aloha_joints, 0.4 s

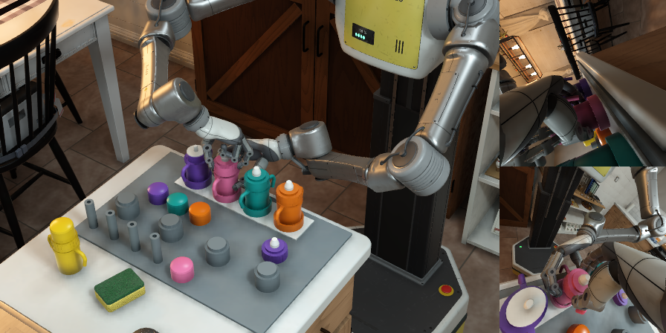R joints 65 50 -70 80 -62 83 82, 550 -152 115, 1 -1 -100, -70 72 -1, 49, tips 13 16 134, 26 82 136, 7 81 135, -11 46 61. L joints 61 21 -105 101 -35 -56 33, 544 -155 54, 94 -12 -32, 13 99 1, 50, tips 13 -17 134, 24 -83 135, 6 -83 135, -12 -83 131. Torso joints 835. Base. Camera 1700 908 1366, -59 -51 -63, -63 77 -3
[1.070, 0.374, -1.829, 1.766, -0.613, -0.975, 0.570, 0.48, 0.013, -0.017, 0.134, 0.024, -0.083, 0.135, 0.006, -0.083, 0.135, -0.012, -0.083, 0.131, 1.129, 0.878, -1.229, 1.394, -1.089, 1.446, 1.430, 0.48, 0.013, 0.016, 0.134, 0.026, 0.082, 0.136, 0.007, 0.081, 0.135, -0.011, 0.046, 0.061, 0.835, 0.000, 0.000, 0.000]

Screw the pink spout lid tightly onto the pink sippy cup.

[1.067, 0.374, -1.827, 1.763, -0.619, -0.975, 0.574, 0.33, 0.016, -0.071, 0.111, 0.022, -0.050, 0.125, 0.006, -0.065, 0.130, -0.011, -0.075, 0.130, 1.031, 1.078, -1.206, 1.670, -1.216, 0.909, 2.190, 0.33, 0.016, 0.050, 0.126, 0.024, 0.064, 0.133, 0.007, 0.066, 0.131, -0.011, 0.046, 0.060, 0.834, 0.000, 0.000, 0.000]
